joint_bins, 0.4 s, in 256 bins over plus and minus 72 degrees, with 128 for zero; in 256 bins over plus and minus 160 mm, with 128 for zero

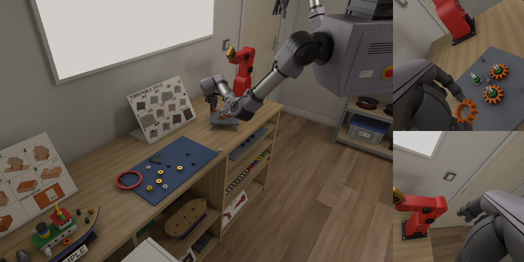R joints 78 -23 73 161 115 -173, 622 38 644, 0 0 -100, 100 0 0, 96, tips 15 -12 123, 26 105 124, 5 106 125, -16 106 122, -40 102 103. L joints 13 29 83 47 -65 -33, 534 420 135, 0 0 -100, -90 44 0, 18, tips 14 -23 124, 22 -67 126, 5 -45 63, -12 -42 56, -28 -40 51. Torso joints 762. Base. Camera -838 778 891, 82 -15 -54, -18 -98 0

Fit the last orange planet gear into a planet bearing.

128 128 128 128 128 128 255 128 128 128 128 128 128 128 128 128 128 128 128 128 128 128 155 112 95 128 113 87 8 128 128 128 128 128 128 128 128 128 128 128 128 128 128 128 128 128 128 128
